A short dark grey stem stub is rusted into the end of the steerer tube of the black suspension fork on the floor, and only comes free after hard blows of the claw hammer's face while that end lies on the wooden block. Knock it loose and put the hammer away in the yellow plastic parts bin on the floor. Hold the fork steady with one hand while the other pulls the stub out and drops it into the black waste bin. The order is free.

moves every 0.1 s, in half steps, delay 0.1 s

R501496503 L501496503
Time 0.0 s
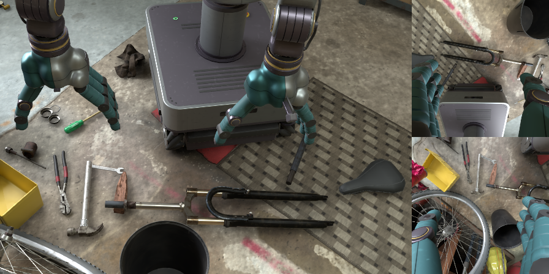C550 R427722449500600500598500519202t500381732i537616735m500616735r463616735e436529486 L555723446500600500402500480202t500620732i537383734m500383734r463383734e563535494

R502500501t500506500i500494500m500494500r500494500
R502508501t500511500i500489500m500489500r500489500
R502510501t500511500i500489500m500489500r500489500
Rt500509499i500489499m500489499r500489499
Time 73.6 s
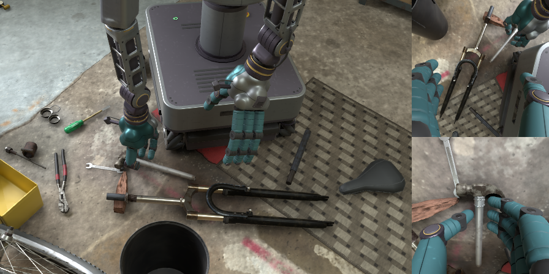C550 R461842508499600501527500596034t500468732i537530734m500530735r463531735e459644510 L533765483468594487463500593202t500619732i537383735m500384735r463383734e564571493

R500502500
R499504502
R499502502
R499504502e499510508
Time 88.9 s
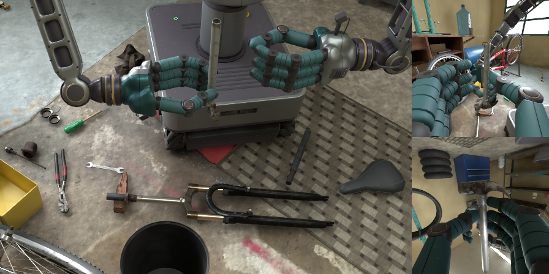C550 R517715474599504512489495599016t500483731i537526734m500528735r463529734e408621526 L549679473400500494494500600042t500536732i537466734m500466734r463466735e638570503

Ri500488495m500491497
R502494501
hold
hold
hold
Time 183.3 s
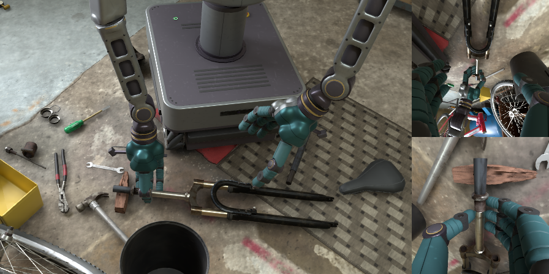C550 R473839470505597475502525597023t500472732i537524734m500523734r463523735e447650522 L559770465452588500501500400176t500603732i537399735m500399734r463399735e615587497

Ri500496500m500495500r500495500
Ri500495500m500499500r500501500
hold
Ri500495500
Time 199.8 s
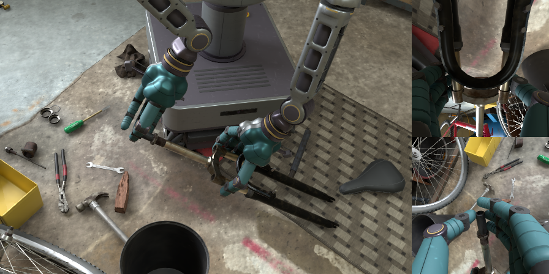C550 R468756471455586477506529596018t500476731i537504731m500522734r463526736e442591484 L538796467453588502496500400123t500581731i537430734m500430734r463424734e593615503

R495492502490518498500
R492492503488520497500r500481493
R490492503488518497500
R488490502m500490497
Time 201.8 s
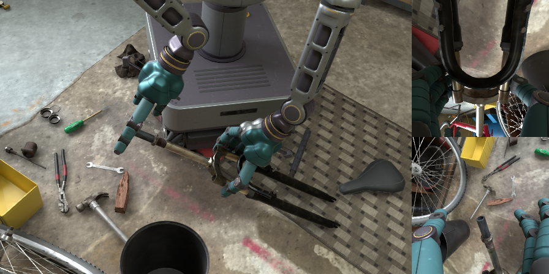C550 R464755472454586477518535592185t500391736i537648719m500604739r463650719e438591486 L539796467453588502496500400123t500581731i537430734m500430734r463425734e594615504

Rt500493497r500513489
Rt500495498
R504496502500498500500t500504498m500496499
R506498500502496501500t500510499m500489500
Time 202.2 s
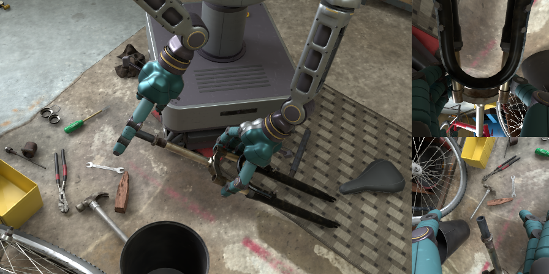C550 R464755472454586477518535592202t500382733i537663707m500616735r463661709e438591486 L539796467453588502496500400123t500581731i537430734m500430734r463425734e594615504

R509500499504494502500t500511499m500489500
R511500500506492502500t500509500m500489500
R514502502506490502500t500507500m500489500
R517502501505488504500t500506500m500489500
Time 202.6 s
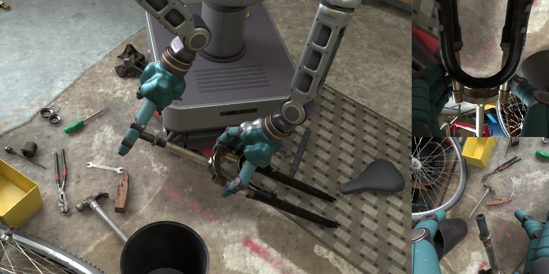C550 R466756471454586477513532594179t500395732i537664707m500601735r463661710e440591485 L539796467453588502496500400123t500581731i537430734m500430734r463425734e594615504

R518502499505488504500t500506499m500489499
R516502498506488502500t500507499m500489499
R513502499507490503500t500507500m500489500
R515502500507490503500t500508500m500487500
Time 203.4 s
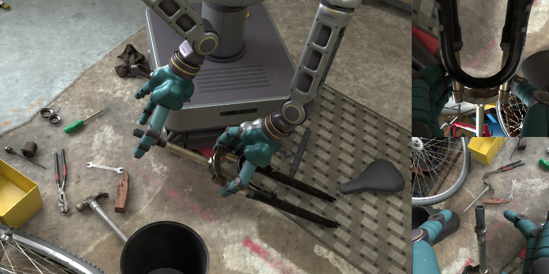C550 R472758471454586477497525597133t500411732i537664707m500573734r463661710e448592482 L539796467453588502496500400123t500581731i537430734m500430734r463425734e594615504

R509498499504494502500t500510500m500488500
R506500500t500511500m500488500
R504498500502496501500t500511500m500488500
Rt500510500m500488500
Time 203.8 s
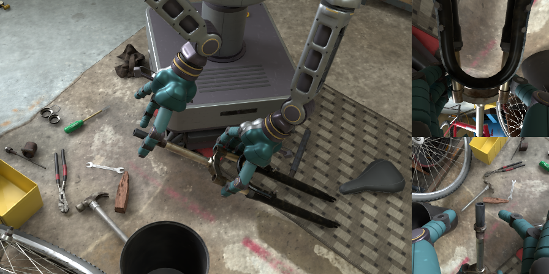C550 R474759471454586477493522597108t500422732i537664707m500558734r463661710e451593481 L539796467453588502496500400123t500581731i537430734m500430734r463425734e594615504

Rt500510500m500488500
Rt500511500m500488500
Rt500512500m500488500
Rt500512500m500489500
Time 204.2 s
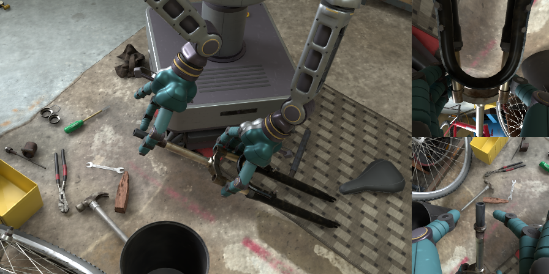C550 R474759470454586477492522597082t500434732i537664707m500544734r463661710e451592481 L539796467453588502496500400123t500581731i537430734m500430734r463425734e594615504

Rt500512500m500495500
Rt500512500m500496500
Rt500512500
Rt500512500m500499500
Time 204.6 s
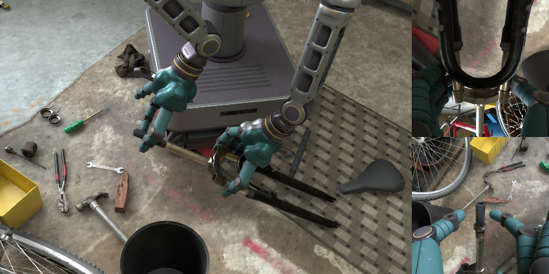C550 R474759470454586477492522597060t500447732i537664707m500536734r463661710e451592481 L539796467453588502496500400123t500581731i537430734m500430734r463425734e594615504

Rt500513500
Rt500502499m500496499r500503497
Rt500501500m500500501
Rt500504500m500497500
Rt500505500m500496500r500504496
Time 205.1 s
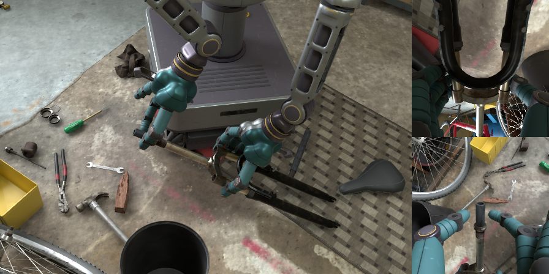C550 R474759470454586477492522597048t500457732i537664707m500533734r463660711e451592481 L539796467453588502496500400123t500581731i537430734m500430734r463425734e594615504

Rt500505500m500495500
Rt500505500m500495500
Rt500505500m500495500
Rt500505500m500495500
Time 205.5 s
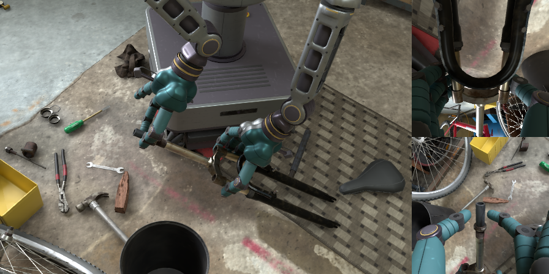C550 R474759470454586477492522597039t500462732i537664707m500529735r463659711e451592481 L539796467453588502496500400123t500581731i537430734m500430734r463425734e594615504

Rt500505500m500495500
Rt500505500m500495500
Rt500505500m500495500
Rt500505500m500499500
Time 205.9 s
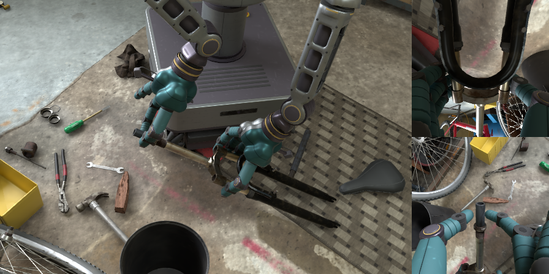C550 R474759470454586477492522597028t500468732i537664707m500524735r463659712e451592481 L539796467453588502496500400123t500581731i537430734m500430734r463425734e594615504

Rt500505500m500501500
Rt500505500
Rt500501500
Rt500506498i500498502m500487496r500503497
Rt500512495i500493506m500476490r500498501
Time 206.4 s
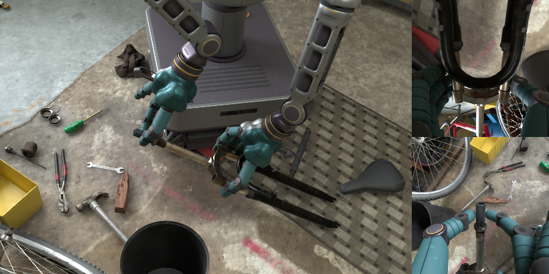C550 R474759470454586477492522597023t500474732i537664707m500524735r463659712e451592481 L539796467453588502496500400123t500581731i537430734m500430734r463425734e594615504

Rt500517493i500489509m500469487r500493505
Rt500517493i500489509r500492506
Rt500518493i500490508r500494504
Ri500490507r500498501
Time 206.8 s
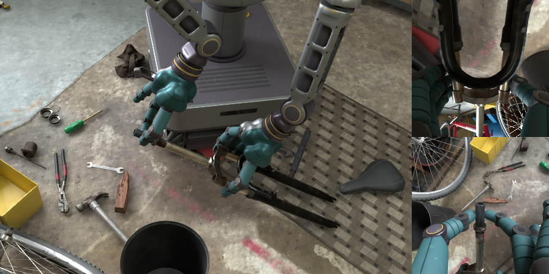C550 R474759471454586477492522597018t500475731i537653716m500521734r463645722e451593481 L539796467453588502496500400123t500581731i537430734m500430734r463425734e594615504

Ri500489507r500500499
hold
Ri500490506r500505497
R499494502i500490506r500506496
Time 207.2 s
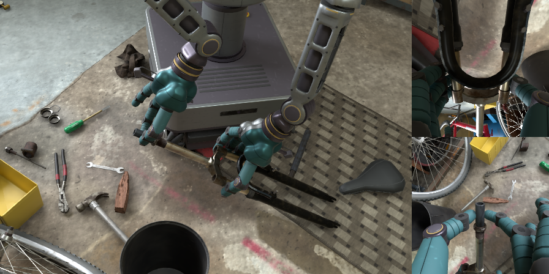C550 R474759471454586477492522597018t500475731i537641724m500521734r463636728e451593481 L539796467453588502496500400123t500581731i537430734m500430734r463425734e594615504

R495492502
R490490503
R487488501i500497501r500498501
R482488501r500495503
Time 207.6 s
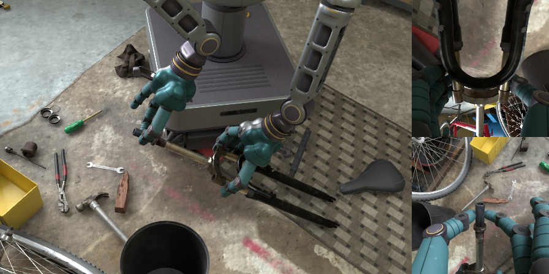C550 R473758471455586477492522597018t500475731i537632729m500521734r463642724e450592481 L539796467453588502496500400123t500581731i537430734m500430734r463425734e594615504

R480486502i500497501
R478486502i500496502r500496502
R478486502
R480488502498502504500i500496501r500497501
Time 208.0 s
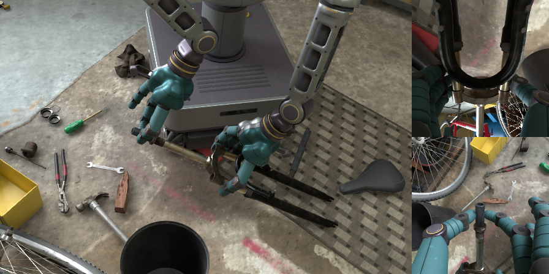C550 R472757471456587477492522597018t500475731i537628731m500521734r463636728e449590481 L537795467453588502496500400123t500581731i537430734m500430734r463425734e593614503

Rr500496502
R485490500
Ri500499500r500495502
hold
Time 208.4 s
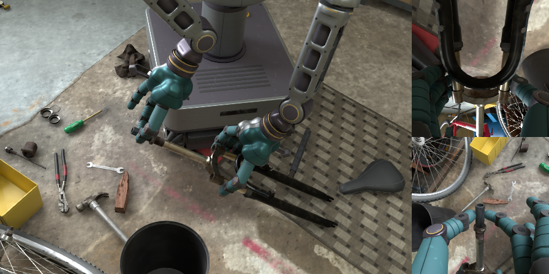C550 R471757471455586477492522597018t500475731i537625732m500521734r463632729e448590481 L537795467453588502496500400123t500581731i537430734m500430734r463425734e593614503

R487492499
R498498499r500496502
R506502500497504503500
R511502500492514499500
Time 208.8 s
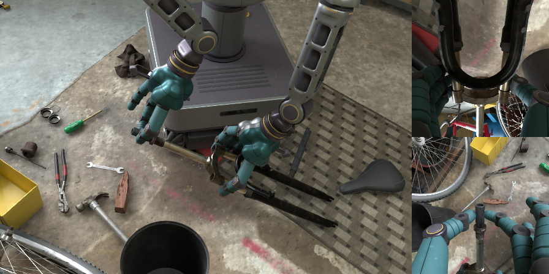C550 R472758471455586477492522597018t500475731i537624732m500521734r463627731e449590481 L538796467453588502496500400123t500581731i537430734m500430734r463425734e593614503

R508500501487524495500
R506498500484530491500
R504498502482532491500
R502498501480534492500
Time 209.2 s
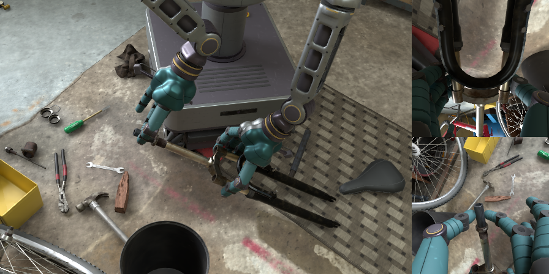C550 R473759471454586477509530595018t500475731i537624732m500521734r463625732e447594483 L539796467453588502496500400123t500581731i537430734m500430734r463425734e594615504

R500496500480534492500
R500496500480534490500
R500496500484530491500
R500498500489518495500
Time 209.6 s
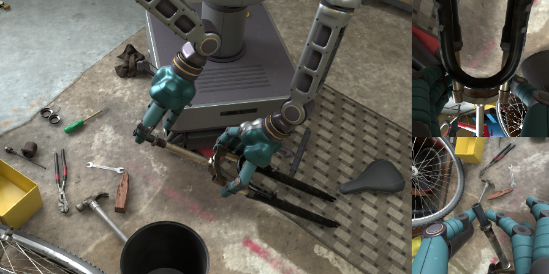C550 R474759471454586477532540586021t500474732i537624732m500524735r463625732e442598486 L539796467453588502496500400123t500581731i537430734m500430735r463425734e593615504

hold
hold
hold
R500496500
R496496500496506498500t500518493m500467485r500499500
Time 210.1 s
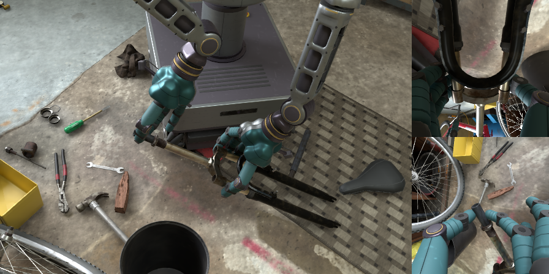C550 R473759471454586477535541584022t500474732i537624732m500524735r463625732e441599487 L539797467453588502496500400123t500582731i537430735m500430735r463425734e593615504

R489496500
R485494500
R481490499
R478488500
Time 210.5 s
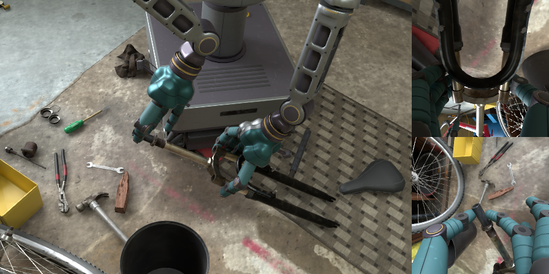C550 R472758471454586477535541584022t500474731i537624732m500525735r463624732e440599487 L538796467453588502496500400123t500582732i537430735m500430735r463425734e593615504

R476488501
R476488501
R474488500
R474488500
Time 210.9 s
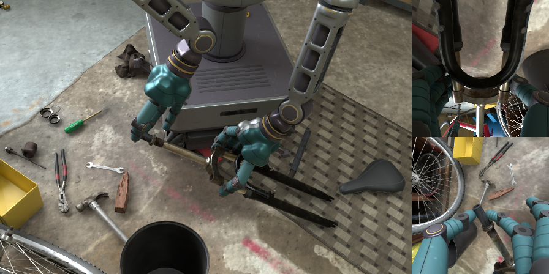C550 R471757471455586477536541584023t500475731i537624732m500526736r463624732e438597488 L537796467453588502496500400123t500582732i537430735m500430735r463425734e593615504

R478490500
hold
hold
hold
R493498501
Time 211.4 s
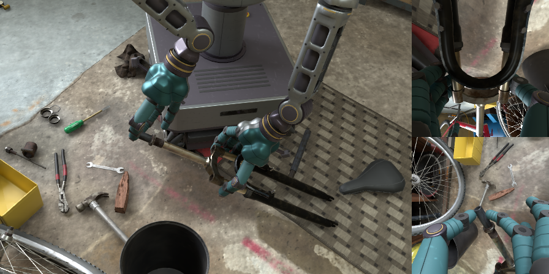C550 R469756471455586477536541584022t500475731i537624732m500526736r463624732e437596488 L537796467453588502496500400123t500582732i537430735m500430735r463425734e592615504

R502502501t500515494
R509506499
R509506499t500512496m500473490
R506504500t500505498m500491497
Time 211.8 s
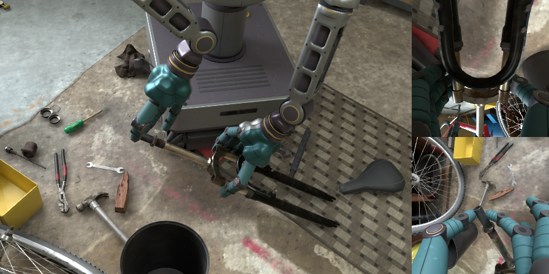C550 R471758471454586477536542583022t500474731i537624732m500525735r463624732e439597488 L539797467453588502496500400123t500582732i537430735m500430735r463425734e593615504

Rt500501500m500501501
Rt500500499m500502500
Rt500499500m500502500
Rt500498500m500502500
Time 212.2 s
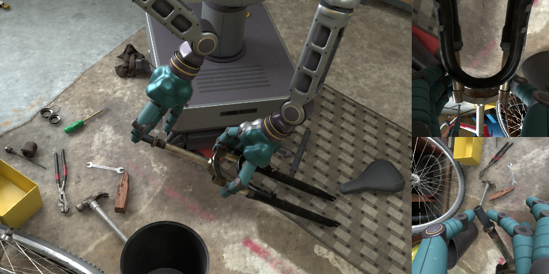C550 R471758470454586477537542583027t500473731i537624732m500528736r463624732e440598488 L539797467453588502497500400123t500582732i537430735m500430735r463425734e593615504

Rt500495500i500507497m500505499r500507497
Rt500488500i500520489m500510499r500522488
Rt500486500i500522488r500526484
Rt500490500i500522487m500504499r500525483
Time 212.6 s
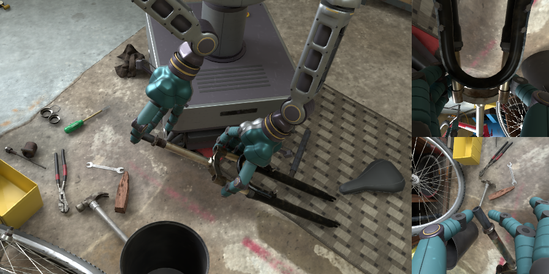C550 R471758470454586477537542582041t500465731i537635726m500534735r463637726e440599488 L539796467453588502497500400123t500582732i537430735m500430735r463425734e594615504

Rt500498500i500517489r500519487
Ri500515489r500514490
Rt500503500i500512490m500499500r500508494
Ri500508493r500503497
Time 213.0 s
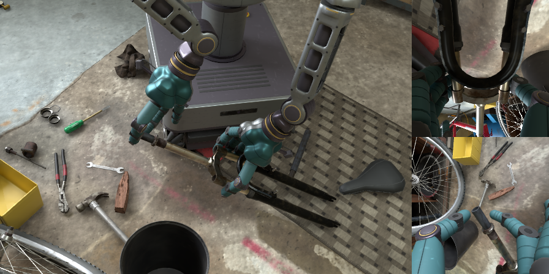C550 R471758471454586477538542582048t500460731i537658712m500537734r463662709e439599488 L539796467453588502497500400123t500582732i537430735m500430735r463425734e594615504

R502496501498502499500
R506498500494510498500
R511500500489518495500i500501499r500504496
R513502501485524494500
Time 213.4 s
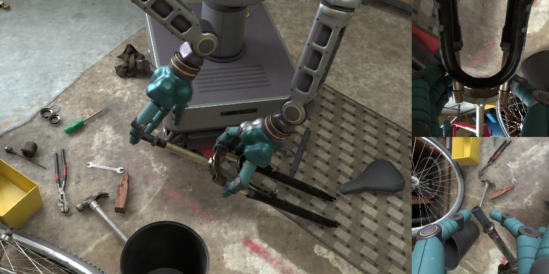C550 R472759470454586477542544580046t500461731i537663707m500536734r463660710e439599488 L539796467453588502497500400123t500582732i537430735m500430735r463425734e594615504

R511502500485524494500
hold
R504498502496504498500
hold
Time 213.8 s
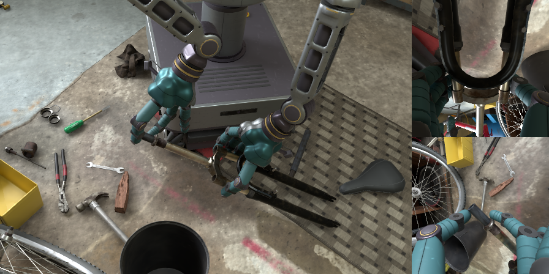C550 R474760470454586477553548570046t500462731i537664706m500536734r463660710e438604491 L539796467453588502497500400123t500582732i537430735m500430735r463425734e594615504

R501494503500500500500
hold
Rt500504500m500495500r500504496
hold
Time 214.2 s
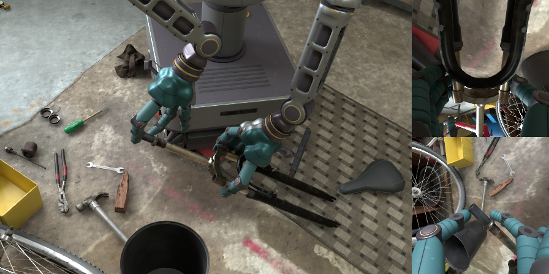C550 R474760470454586477553548570046t500462731i537664706m500536734r463660710e438604491 L539796467453588502497500400123t500582732i537430735m500430735r463425734e594615504

hold
Rt500499500m500495500
Rm500495500
Rt500498500m500499500
Rt500508498i500497503m500491497r500503497
Rt500516496i500493506m500481493r500498502
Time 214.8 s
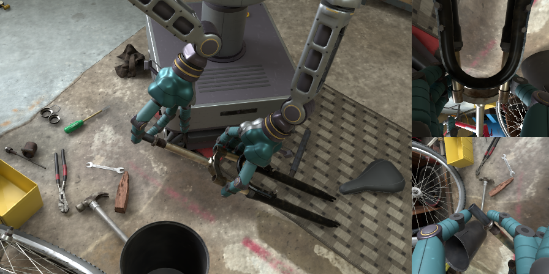C550 R474760470454586477553548570039t500462732i537664706m500530735r463659711e438604491 L539796467453588502497500400123t500582732i537430735m500430735r463425734e594615504

Rt500521493i500490508m500473489r500493506
Ri500490508r500490507
Rt500518494i500490508m500472489r500490508
Ri500490507r500492506
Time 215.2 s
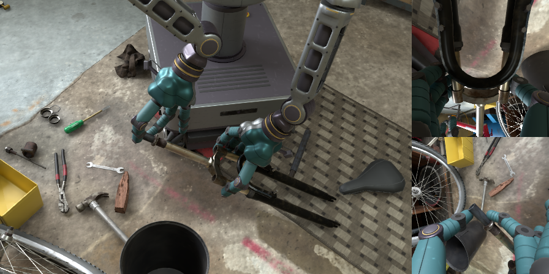C550 R474760470454586477553548570032t500467731i537655714m500528734r463652717e438604491 L539796467453588502496500400123t500581732i537430735m500430735r463425734e594615504

Ri500489507r500497502
Ri500489507m500473490
Ri500489506r500498501
R500496500i500489506r500498501
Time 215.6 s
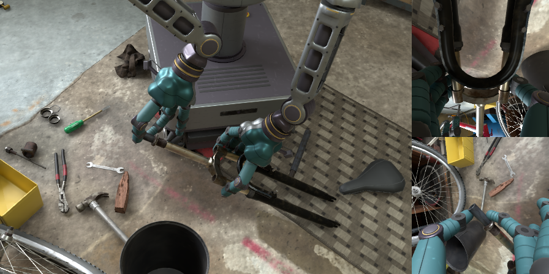C550 R474760470454585477552548571032t500467731i537642722m500527734r463643724e438604490 L539796467453588502496500400123t500581732i537430735m500430735r463425734e594615504

R496494500i500489506r500497502
R490490503i500491505r500495503
R488488502i500492504
R484488502m500472489r500498501
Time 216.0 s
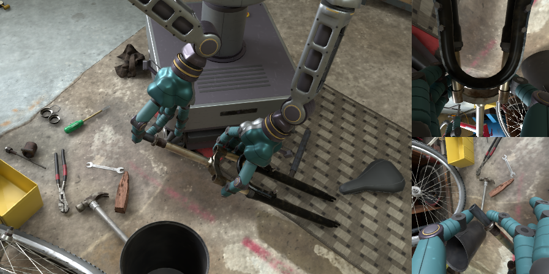C550 R473759470454586477552547571031t500468730i537629730m500528734r463640725e438603491 L539796467453588502496500400123t500581732i537430735m500430735r463425734e594615504

R483488499r500498501
R482488501
R483486499
R481486499t500513496r500498501
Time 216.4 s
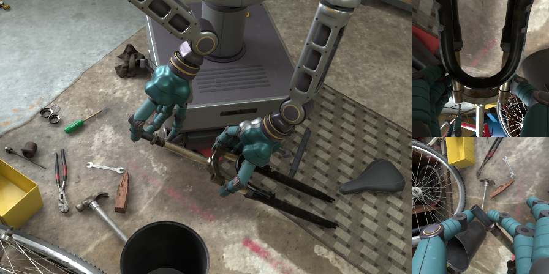C550 R472758471454586477552547572030t500471730i537625732m500529734r463636727e436602491 L538796467453588502496500400123t500582732i537430735m500430735r463425734e593615503

R481488499
R480488501
R483488499t500511496r500498501
R485488500
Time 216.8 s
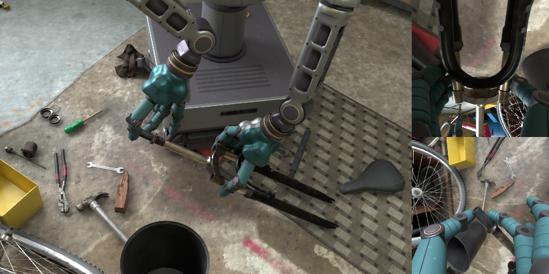C550 R470758471454586477552547572029t500472730i537625732m500530735r463635728e434600491 L538795467453588502495500400123t500581732i537430735m500430735r463425734e593614503

Rm500469487r500498501
R488490502
Rr500498501
R489488500
hold
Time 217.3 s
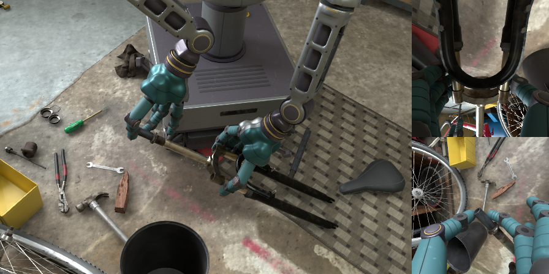C550 R469757471454586477552547571028t500473729i537625732m500529735r463632730e434600491 L538795467453588502495500400123t500581732i537430735m500430735r463425734e593614503

hold
Rt500509497r500498500
R496492500
R504498502r500498501
R511500500r500495502
R515502500
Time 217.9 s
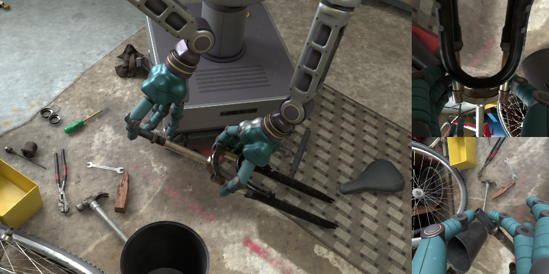C550 R469758471454586477552547571028t500473729i537625732m500529734r463630730e435601491 L538795467453588502495500400123t500581732i537430735m500430735r463425734e593614503

R513500499t500505498m500485495r500498501
Rt500501499m500501500r500504498
R506494500t500501499m500502500
Rt500500499m500503500
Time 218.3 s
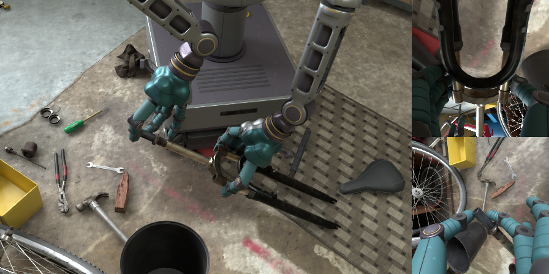C550 R471759471453585477552548571029t500471730i537625732m500528734r463627731e437602491 L540796466453588502495500400123t500582732i537430735m500430735r463425734e594615504

Rt500499500m500501500
hold
R506496502504494502500
R508498501511480505500m500499499e515498491
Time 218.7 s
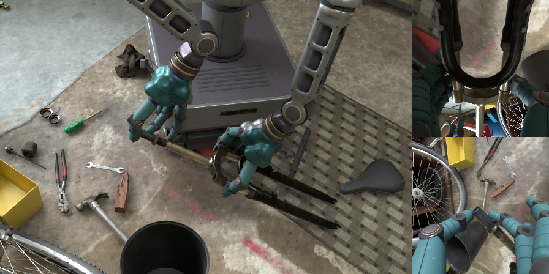C550 R472759470454585477553548570035t500469730i537625732m500533735r463630730e436602491 L539796467453588502495500400123t500582732i537430735m500430735r463425734e594615504

R510500502514470508500e524492484
R508500501516468509500t500501500e529488482
R508498501518468509500e532486481
R504498500518468509500t500499500i500513494m500501500r500511494
